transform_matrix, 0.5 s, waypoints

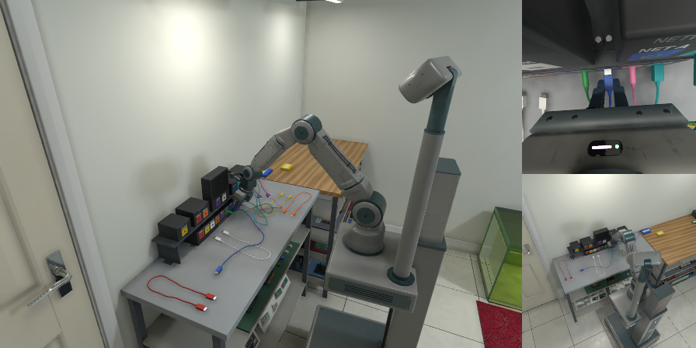R 662 -93 48, 40 -2 -92, -7 -100 -1, 15. Base. Camera 65 1116 848, 33 -85 -42, -93 -36 0
matrix: 0.913 -0.073 0.402 0.662 -0.073 -0.997 -0.016 -0.093 0.402 -0.015 -0.916 0.048; gripper: 0.015
base: 0.000 0.000 0.000

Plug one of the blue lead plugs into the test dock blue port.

matrix: 0.912 -0.073 0.404 0.675 -0.068 -0.997 -0.028 -0.094 0.405 -0.002 -0.914 0.048; gripper: 0.000
